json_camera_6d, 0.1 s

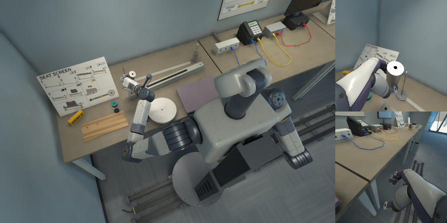R 564 -50 1364, -28 6 96, 84 -47 27, 60, tips 15 9 124, 24 84 125, 7 84 125, -10 40 66, -21 40 60. L -238 -209 1215, -16 -40 90, 92 27 28, 32, tips 14 -23 124, 24 -69 125, 5 -70 125, -10 -43 56, -22 -42 50. Base. Camera 1962, 1 -49 -87
{"right": {"position": [0.564, -0.050, 1.364], "rotation": [-0.470, -0.879, -0.082, 0.838, -0.473, 0.272], "gripper": 0.060, "thumb": [0.015, 0.009, 0.124], "index": [0.024, 0.084, 0.125], "middle": [0.007, 0.084, 0.125], "ring": [-0.010, 0.040, 0.066], "little": [-0.021, 0.040, 0.060]}, "left": {"position": [-0.238, -0.209, 1.215], "rotation": [0.358, -0.877, -0.321, 0.920, 0.274, 0.279], "gripper": 0.032, "thumb": [0.014, -0.023, 0.124], "index": [0.024, -0.069, 0.125], "middle": [0.005, -0.070, 0.125], "ring": [-0.010, -0.043, 0.056], "little": [-0.022, -0.042, 0.050]}, "base": [0.000, 0.000, 0.000]}

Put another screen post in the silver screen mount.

{"right": {"position": [0.564, -0.050, 1.364], "rotation": [-0.469, -0.879, -0.083, 0.838, -0.473, 0.273], "gripper": 0.060, "thumb": [0.015, 0.009, 0.124], "index": [0.024, 0.085, 0.125], "middle": [0.007, 0.084, 0.125], "ring": [-0.010, 0.040, 0.066], "little": [-0.022, 0.040, 0.059]}, "left": {"position": [-0.271, -0.262, 1.228], "rotation": [0.137, -0.942, -0.305, 0.975, 0.074, 0.210], "gripper": 0.017, "thumb": [0.017, -0.052, 0.115], "index": [0.022, -0.055, 0.121], "middle": [0.006, -0.056, 0.120], "ring": [-0.010, -0.043, 0.056], "little": [-0.021, -0.042, 0.050]}, "base": [0.000, 0.000, 0.000]}
